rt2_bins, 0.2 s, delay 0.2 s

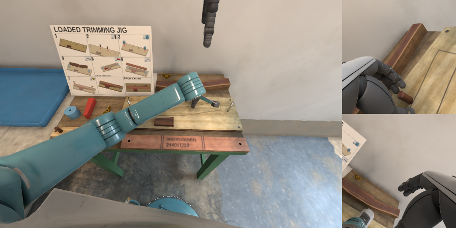R 512 -15 356, 0 0 -100, 100 0 0, 96, tips 15 -12 123, 24 105 124, 6 106 125. L 576 -26 32, 7 -1 -100, -99 11 -7, 37, tips 15 -21 124, 24 -73 125, 6 -73 125. Base. Camera 170 12 489, 57 10 -82, 17 -99 0

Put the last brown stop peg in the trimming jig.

0 128 128 128 128 128 128 0 128 128 128 128 128 128 128 128 128 121 144 144 128 128 128 153 128 128 128 128 128 128 128 128 128 128 128 128
